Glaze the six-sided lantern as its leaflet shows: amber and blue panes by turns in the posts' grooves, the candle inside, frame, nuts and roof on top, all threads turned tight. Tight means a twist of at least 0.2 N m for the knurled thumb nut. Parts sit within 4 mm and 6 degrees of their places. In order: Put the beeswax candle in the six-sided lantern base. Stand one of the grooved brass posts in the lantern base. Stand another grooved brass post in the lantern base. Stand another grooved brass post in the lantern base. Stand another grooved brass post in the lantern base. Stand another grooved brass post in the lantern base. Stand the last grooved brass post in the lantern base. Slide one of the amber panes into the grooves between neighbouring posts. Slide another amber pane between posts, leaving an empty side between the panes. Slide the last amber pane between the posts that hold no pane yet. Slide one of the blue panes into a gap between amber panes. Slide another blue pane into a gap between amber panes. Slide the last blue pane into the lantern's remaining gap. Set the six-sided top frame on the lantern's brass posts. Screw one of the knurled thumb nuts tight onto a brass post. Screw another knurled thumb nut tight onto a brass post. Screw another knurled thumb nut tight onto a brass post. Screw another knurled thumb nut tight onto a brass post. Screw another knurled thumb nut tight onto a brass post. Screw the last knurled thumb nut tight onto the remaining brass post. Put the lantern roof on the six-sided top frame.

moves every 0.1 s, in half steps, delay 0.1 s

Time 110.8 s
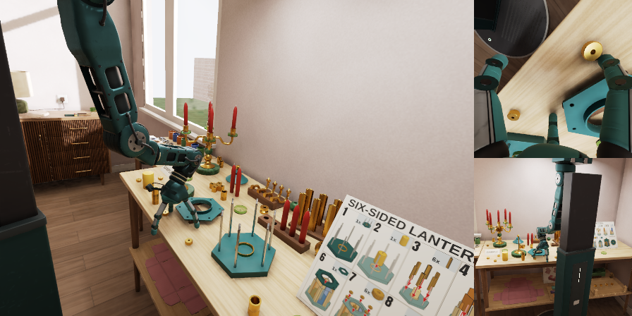C519 R457629443500600500561500579148t500416653i573542653m427542653e434544407

hold
R510490516504500496500t500506500i495497500m505497500
R528474540510500493500t500512500i490494500m510494500
R544458564516500490500t500511500i490494500m510494500
R555450581518500487500t500509500i491495500m509495500
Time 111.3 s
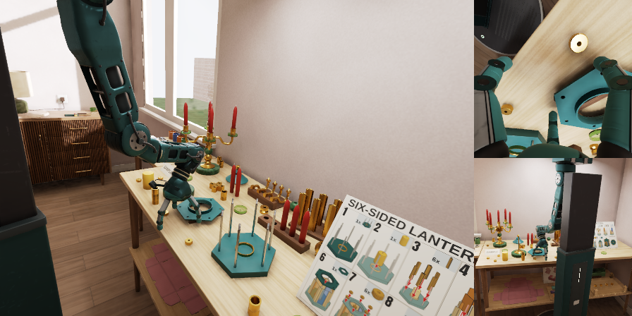C519 R462624450504600506561492579130t500427653i563537653m437537653e435543409

R560442588523500486500t500506500i491495500m509495500
R564432592524500484500t500505500i491495500m509495500
R564424592524502484500t500505500i491495500m509495500
R562418590523502483500t500507500i491495500m509495500
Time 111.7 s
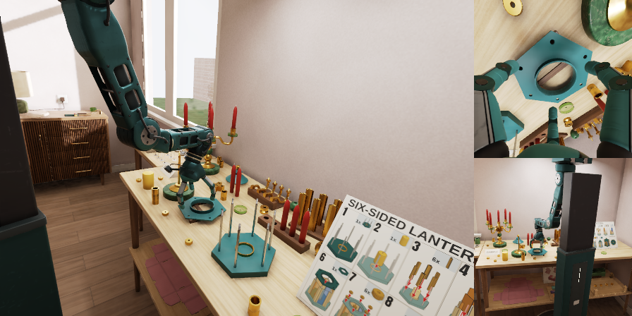C519 R476609470515596523559473576109t500434653i553531653m447531653e440540416

R561414586523500483500t500508500i490494500m510494500
R558410583524500484500t500508500i490494500m510494500
R557406582524500484500t500508500i491495500m509495500
R555402578524500484500t500508500i496498500m504498500
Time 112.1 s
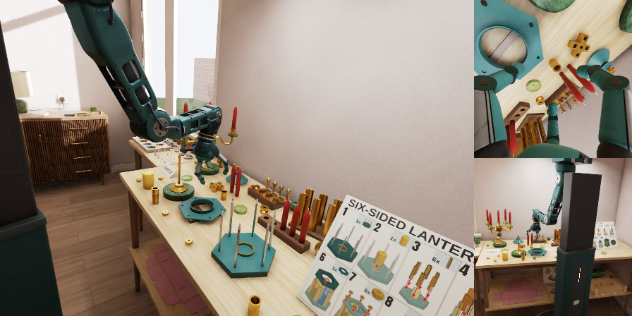C519 R489590489526588538555454569084t500444653i541524653m459524653e446536424

R551398573523500483500t500508500i497498500m503498500
R550392569523502483500t500509500
R545388565524500484500t500506499i489494498m511494498
R543386562524500484500t500502500i499500500m501500500
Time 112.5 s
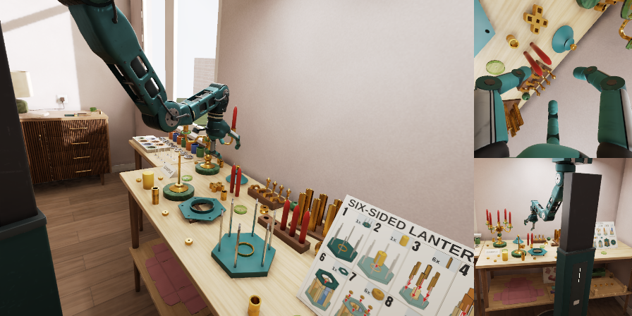C519 R500567504536577552549436560070t500454653i537521653m463521653e451529432

R541384558524500484500t500501500
R538382555524500484500
R534378548524500484500i502501500m498501500
R531374542524502484500
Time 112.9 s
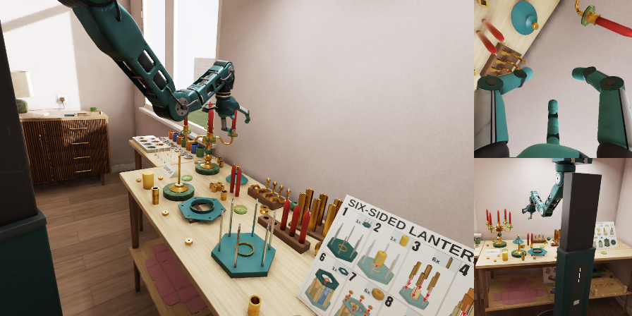C519 R508541516544562565541422547072t500455653i538522653m462522653e457522439

R527372538523502483500
R524370535523500483500
R523368531524500484500
R520368525524500484500
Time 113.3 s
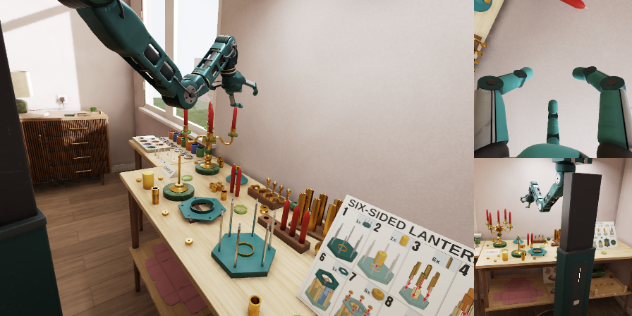C519 R514513524551545573531411533072t500455653i538522653m462522653e461513446

R516366521524500484500
R511366514524500484500
R507364510524502484500
R504362504525502483500
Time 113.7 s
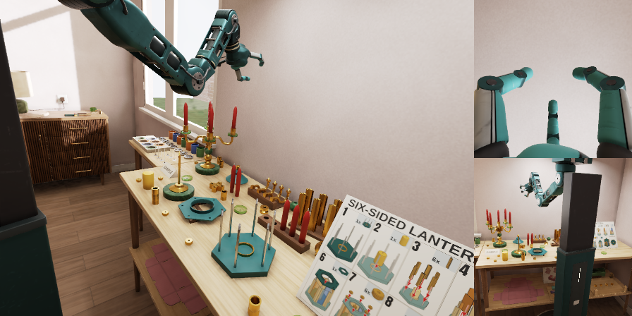C519 R517483528555526579521404517072t500455653i538522653m462522653e465503451

R500364500525500483500
R499364496524500484500
R496364490524500484500
R491364486524500484500
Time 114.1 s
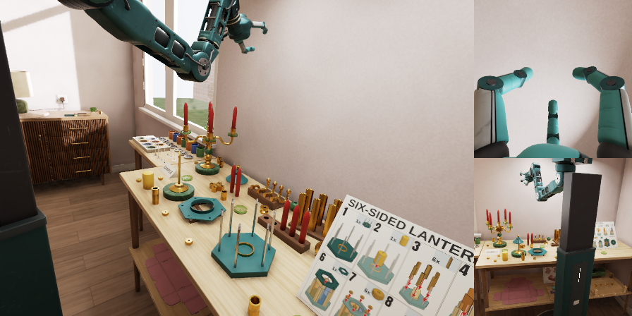C519 R516453527557504582509400499072t500455653i538522653m462522653e468492456

R489366480524502484500
R484366476524502484500
R487388479521502490500
R497422489516502499500
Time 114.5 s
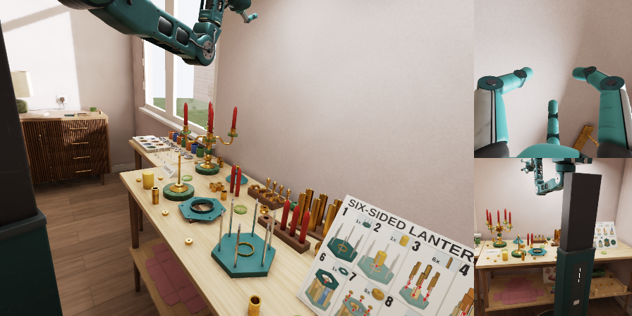C519 R514425522558485580499402482072t500455653i538522653m462522653e470480459

R513492507503504508500
R527568524490504516500
R530618532480504520500
R530634530479504521500
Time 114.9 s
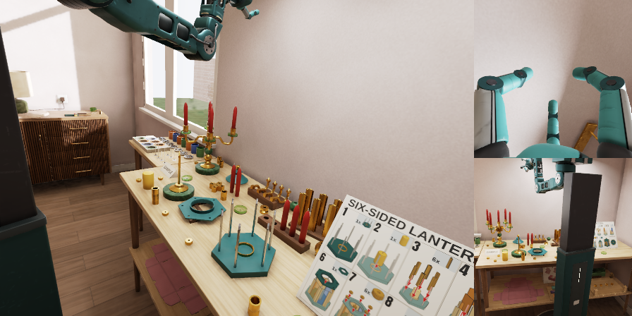C519 R518435526561495579509401487072t500455653i538522653m462522653e470482458

R523636523479504521500
R520636514479504521500
R517634508479504521500
R516634501477504520500
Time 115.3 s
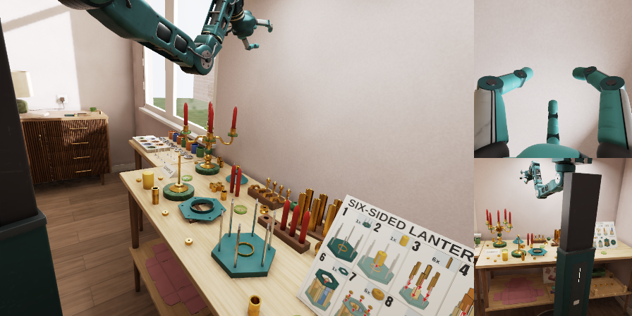C519 R523465530563517576524403502072t500455653i538522653m462522653e469492455

R513636496477506520500
R511636491480508520500
R507600493484506516500
R501546496
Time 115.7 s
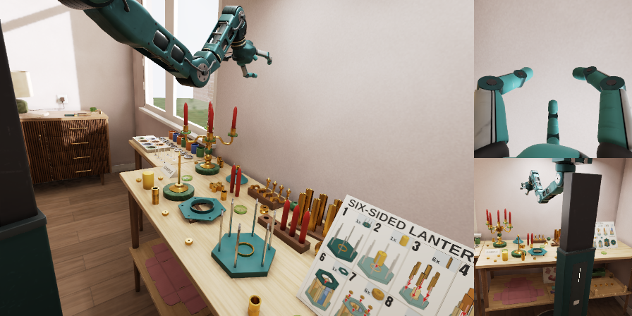C519 R525492528563535570537408514072t500455653i538522653m462522653e467501452

hold
R499498499
hold
hold
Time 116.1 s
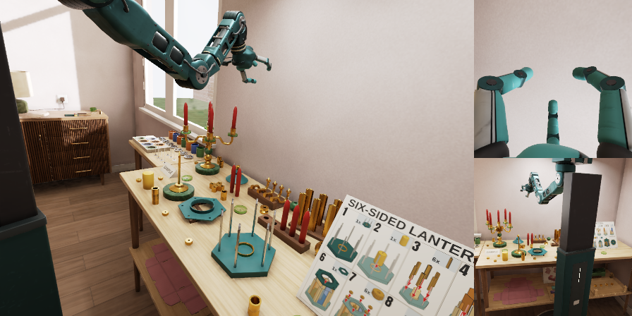C519 R525493528562536569537408514072t500455653i538522653m462522653e467501452

R504556490492504508500
R510610479486510517500
R517634466484516521500
R525618458489522520500
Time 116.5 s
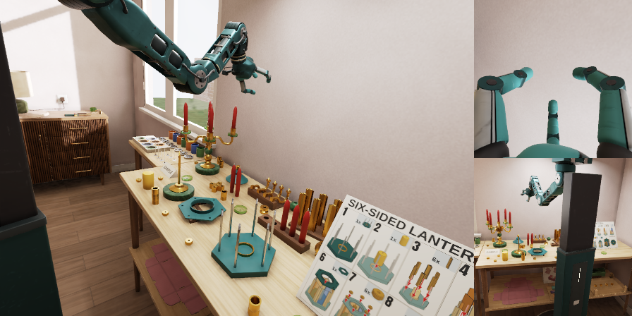C519 R527512524562548562547414519072t500455653i538522653m462522653e466506448

R552572450501534516500
R576514455516544510500
R576448474528542503500
R559398497537536497500
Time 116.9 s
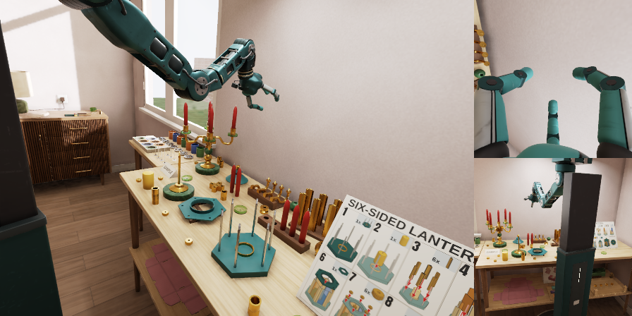C519 R541517515574548547556418496072t500455653i538522653m462522653e470507444

R533374518541528496500
R506372537541520499500
R472386557540512503500
R444406574538504507500
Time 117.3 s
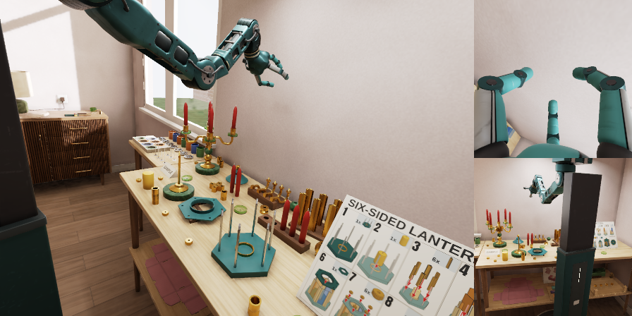C519 R543490522582534547553424463072t500455653i538522653m462522653e472498449

R418442582531498511500
R403476584523492517500
R391508581514488520500
R388526575510488521500
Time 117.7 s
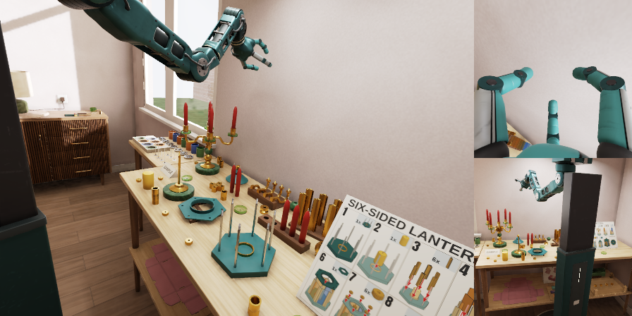C519 R523483540575534556563438453072t500455653i538522653m462522653e464495457

R388542567504488521500
R388550558501488521500
R387558551500488523500
R386560547499488524500
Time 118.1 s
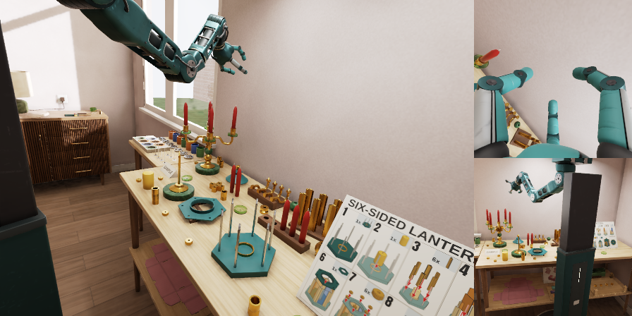C519 R499494553564545562576451457072t500455653i538522653m462522653e454498461

R386562538496490524500
R384566531496490524500
R384568526496494527500
R384568520493496530500
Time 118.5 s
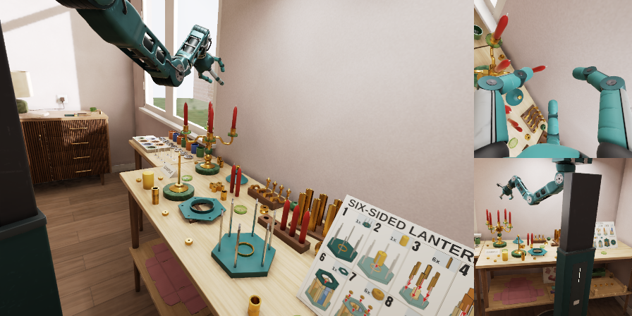C519 R474508560551557564586465463072t500455653i538522653m462522653e443503462

R383566513492498534500
R383566507492502537500
R380562502490504538500
R376556497490506538500
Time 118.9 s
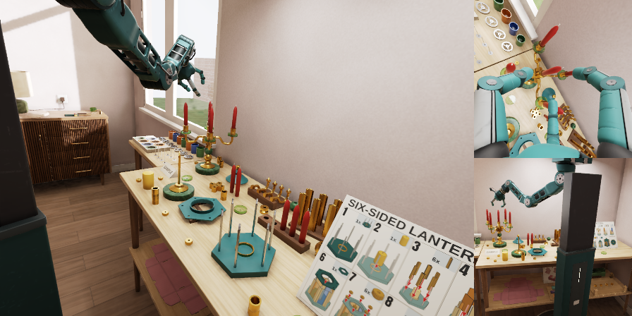C519 R448523562535573559592486464072t500455653i538522653m462522653e434506462

R374550493489508540500
R377550487487508541500
R392556478485510538500
R411570468480510534500
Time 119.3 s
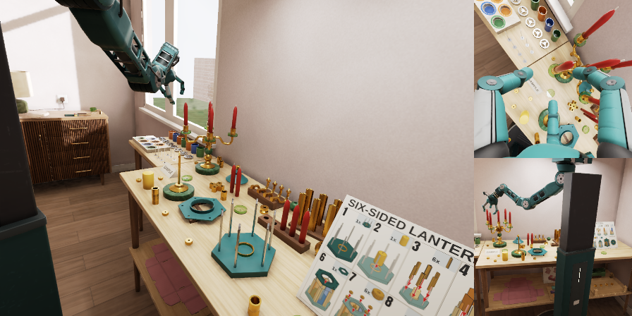C519 R421535559515585550590508458072t500455653i538522653m462522653e426509461

R436588456479510527500
R457606446477510523500
R476614436475510517500
R489616429475510511500
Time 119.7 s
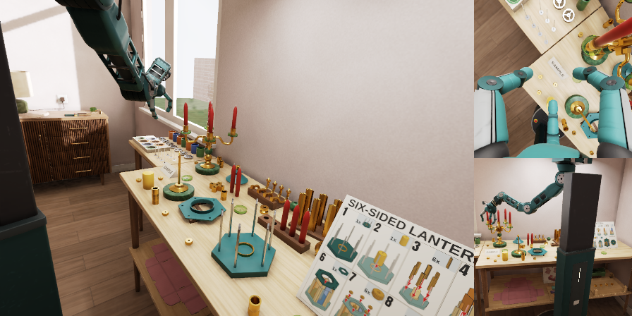C519 R410556548503594533584515449072t500455653i538522653m462522653e423517455

R496614422476508507500
R500610418476508504500
R503606415476506504500
R506604412477504503500
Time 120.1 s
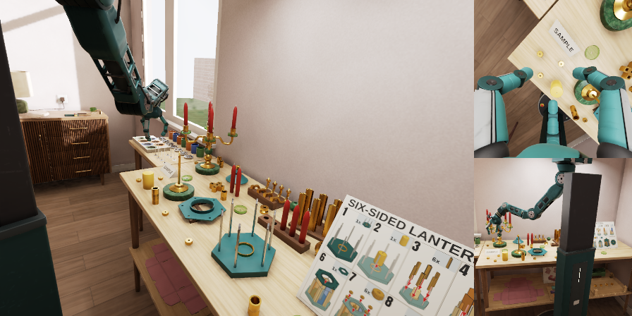C519 R410580530501599516581509442072t500455653i538522653m462522653e423527445

R507602411479504501500
R507596417479504501500
R504580439484502501500
R501558467492500500500
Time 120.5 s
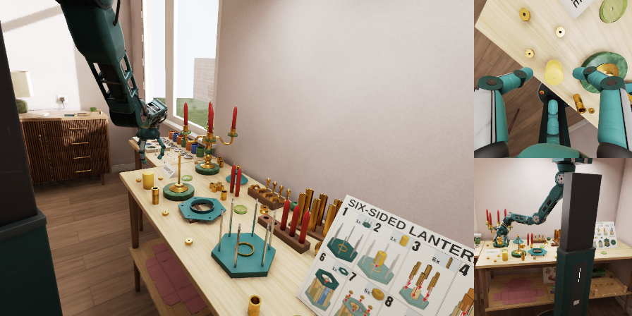C519 R411600513499600501579501439072t500455653i538522653m462522653e424533436

R500532489
hold
R500500500
hold
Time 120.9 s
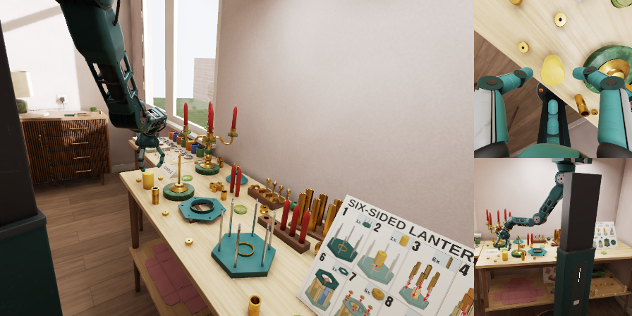C519 R411605511500600500579500439072t500455653i538522653m462522653e424533436

R500502500
R499516501
R499532501
R499540501
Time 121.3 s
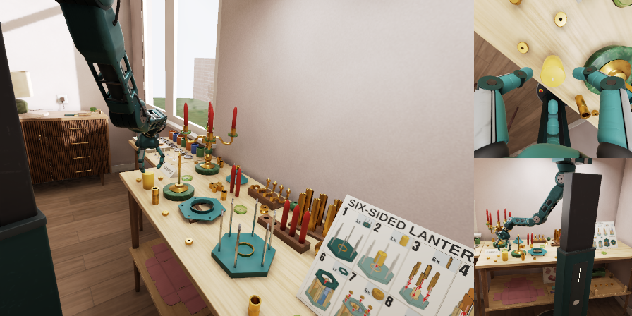C519 R411608511500600500579500439072t500455653i538522653m462522653e424532437

R500540500
R500532500
R500524500
R500514500
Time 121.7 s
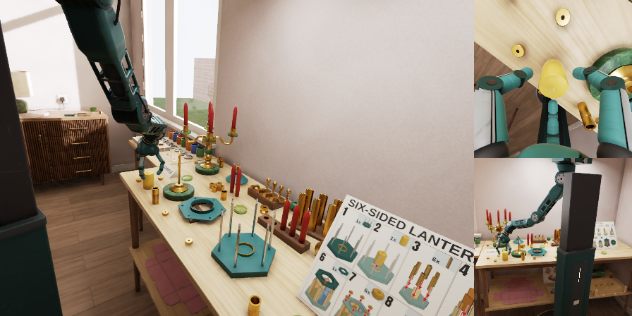C519 R411615511500600500579500439072t500455653i538522653m462522653e424530440

hold
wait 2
Rt500506500i495497500m505497500
Rt500512500i490494500m510494500
Rt500512500i489494500m511494500
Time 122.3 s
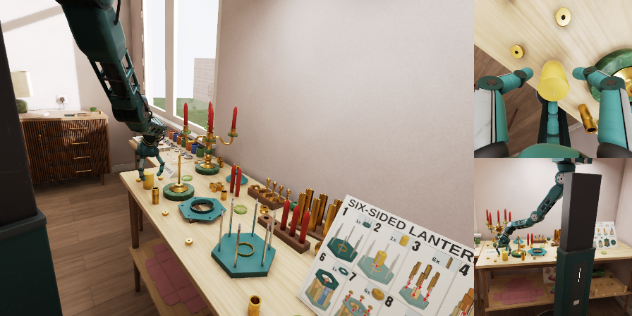C519 R411616511500600500579500439066t500459653i536521653m464521653e424530441

Rt500513500i489494500m511494500
Rt500506500i495497500m505497500
Rt500504498i494497497m506497497
Rt500509496i486492494m514492494
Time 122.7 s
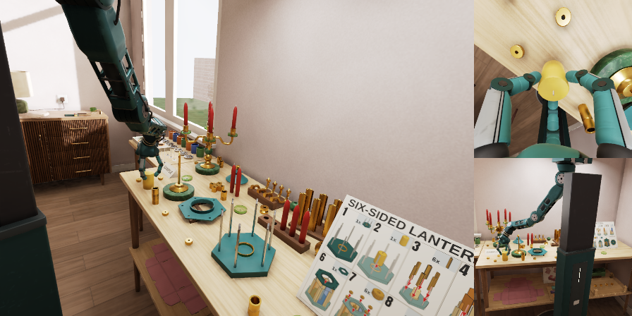C519 R411616511500600500579500439046t500470653i528516653m472516653e424530441

Rt500516493i479488490m521488490
R501482501
R501452501
R500422500
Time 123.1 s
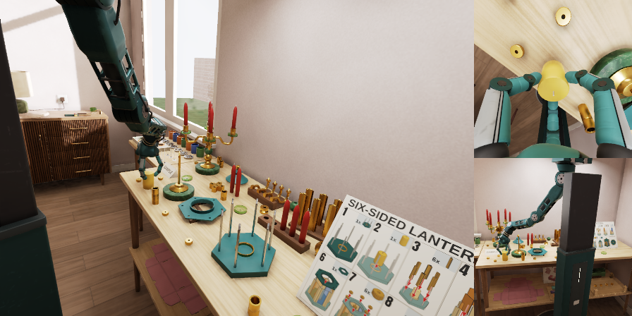C519 R411613511500600500579500439043t500471652i527515652m473515652e424532438

R500404497
R499396499
R500394500
R500394500
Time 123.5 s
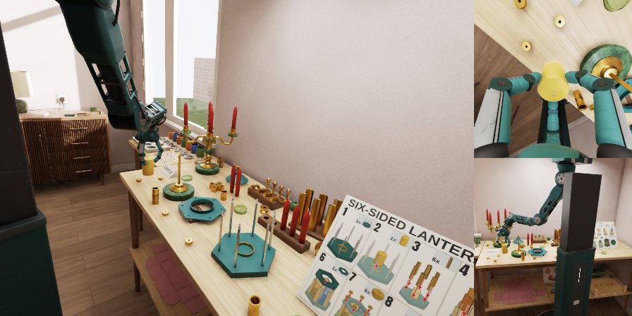C519 R411593511500600501579501439043t500471652i527515652m473515652e423534434

R501394501
R499404501
R500424500
R500450500
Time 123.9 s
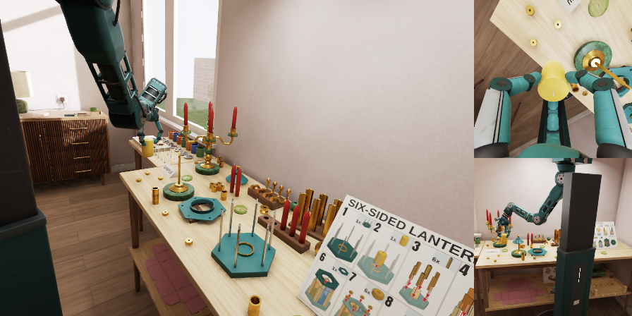C519 R411572511500600501579501439043t500471652i527515652m473515652e424532437

hold
hold
hold
R499498501
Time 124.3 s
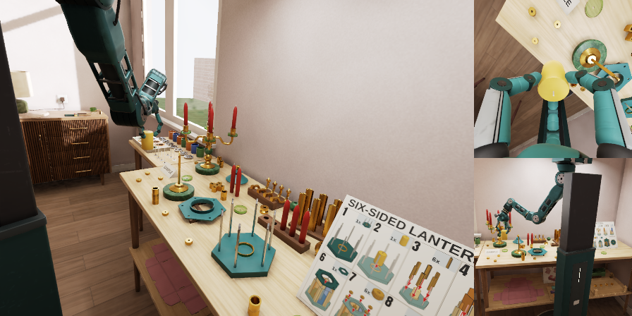C519 R411568511500600500579500439043t500471652i527515652m473515652e424532438

hold
R499496501
hold
hold
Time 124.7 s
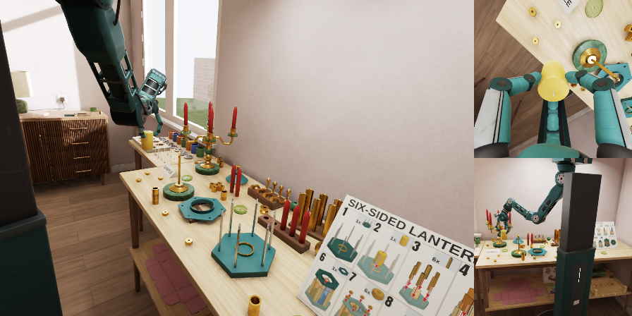C519 R411568511500600500579500439043t500471652i527515652m473515652e423532438

hold
B496500500
B484500500
B468500500
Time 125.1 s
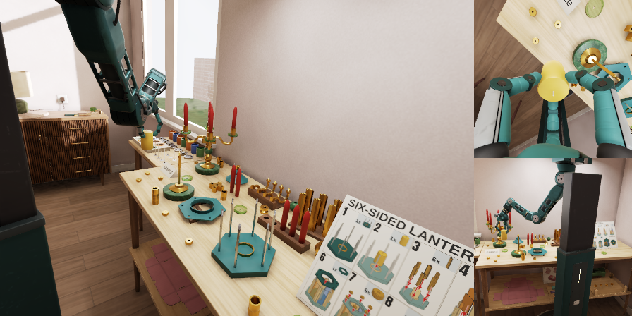C519 R410568510499600500579500439043t500471652i527515652m473515652e422532436

B455500500
B449500500
B450500500
B458500500
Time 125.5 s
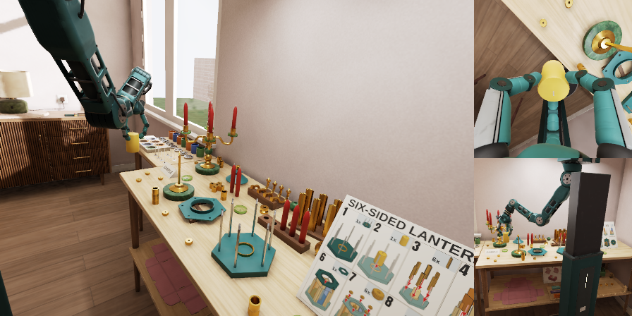C519 R396567493500600500579500439043t500471652i527515652m473515652e410532420

B472500500
B488500499
B499500494
B502500486
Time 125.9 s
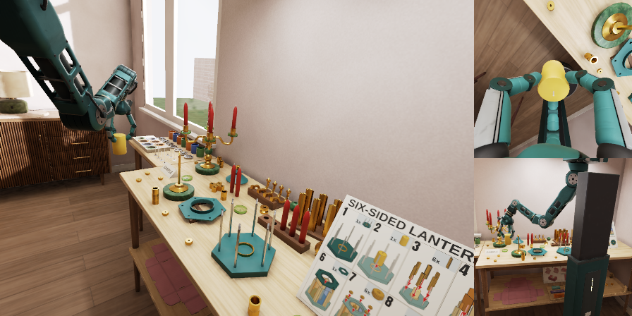C519 R393567487500600500579500439043t500471652i527515652m473515652e405532414

B501500476
B500500467
R498496493 B499500458
B500500450
